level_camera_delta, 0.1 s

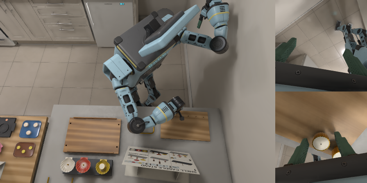R 235 1340 488, 0 100 0, -81 0 -58, 61. L 454 1003 1061, -1 100 1, -73 0 -68, 110. Base. Camera 1378, -2 89 45, 100 2 0

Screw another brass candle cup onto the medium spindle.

R500500500500499500494 L500500500
